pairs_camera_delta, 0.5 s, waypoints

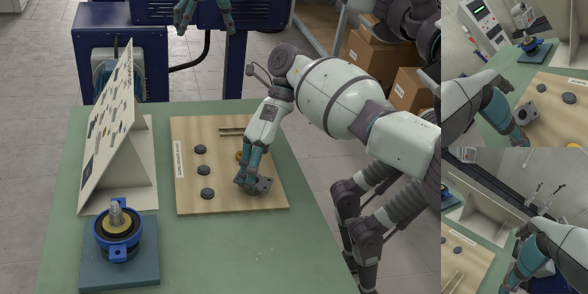R -40 -331 1175, -5 79 61, -99 5 -15, 119, tips 21 -14 152, 30 130 154, 6 130 155. L 85 42 1025, -6 79 60, 40 -54 74, 119, tips 21 14 152, 30 -125 155, 5 -130 154. Base. Camera 1658, 5 -79 -61

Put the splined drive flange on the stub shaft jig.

R: thumb thumb_x=+0 thumb_y=+0 thumb_z=+0 index index_x=+0 index_y=+0 index_z=+0 | L: position x=+0 y=+13 z=+12 rotation rx=+0.0 ry=-0.4 rz=-0.3 grip=-20 thumb thumb_x=+0 thumb_y=-14 thumb_z=+2 index index_x=+0 index_y=+7 index_z=+0 middle middle_x=+0 middle_y=+11 middle_z=+0 | base forward=+0 left=+0 turn_left=+0.0
